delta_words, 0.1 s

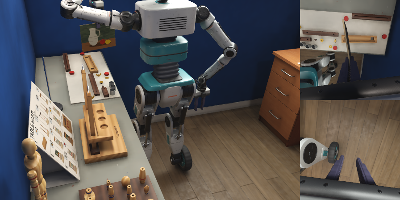R 408 1241 1839, 0 100 0, 93 0 37, 42. L -323 617 1846, 0 100 0, -51 0 86, 3. Base. Camera 1728, 1 54 84, 100 -3 0

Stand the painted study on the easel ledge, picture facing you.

R right 0 L near 1 tipaway 0 close 3 B497500526
